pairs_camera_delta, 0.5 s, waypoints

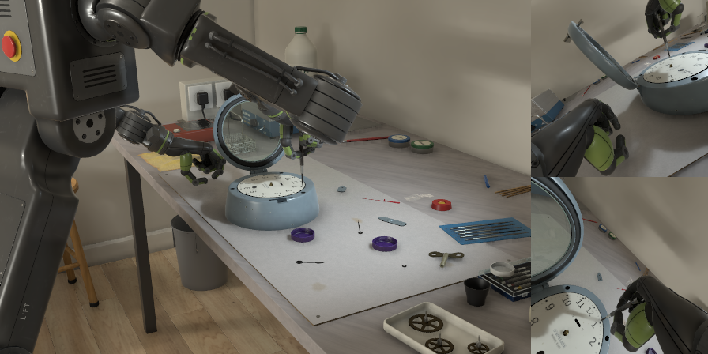R 82 -39 1406, 13 92 37, 80 -32 51, 0, tips 18 35 107, 19 53 108, 7 45 63, -10 43 56, -22 41 51. L -129 13 1585, 40 89 22, -86 45 -23, 3, tips 17 -34 107, 18 -60 107, 6 -43 74, -10 -40 66, -21 -39 59. Base. Camera 554, -4 -94 -33

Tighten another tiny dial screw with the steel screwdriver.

R: position x=-2 y=+3 z=-1 rotation rx=+0.1 ry=+19.9 rz=+6.4 thumb thumb_x=+3 thumb_y=+14 thumb_z=-7 index index_x=+3 index_y=-12 index_z=-8 ring ring_x=+0 ring_y=+0 ring_z=+0 little little_x=+1 little_y=+0 little_z=+1 | L: position x=+0 y=+0 z=+0 grip=+1 thumb thumb_x=+0 thumb_y=+0 thumb_z=+0 index index_x=+0 index_y=+0 index_z=+0 middle middle_x=+0 middle_y=+0 middle_z=-1 ring ring_x=+0 ring_y=+0 ring_z=+0 little little_x=+0 little_y=+0 little_z=+0 | base forward=+0 left=+0 turn_left=+0.0
